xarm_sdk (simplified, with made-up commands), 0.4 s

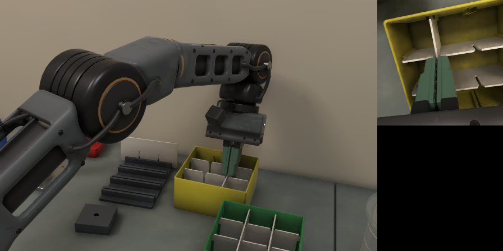R 608 -15 68, -32 -13 -94, -38 93 0, 1. Base. Camera 27 -390 467, 70 57 -42, 65 -76 4
arm.set_servo_cartesian([608.1, -15.3, 67.6, -179.7, -20.4, -158.0])
arm.set_gripper_position(6)
base.move(0.0, 0.0, 0.0)

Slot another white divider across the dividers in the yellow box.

arm.set_servo_cartesian([607.9, -15.2, 66.5, -179.7, -20.3, -158.0])
arm.set_gripper_position(170)
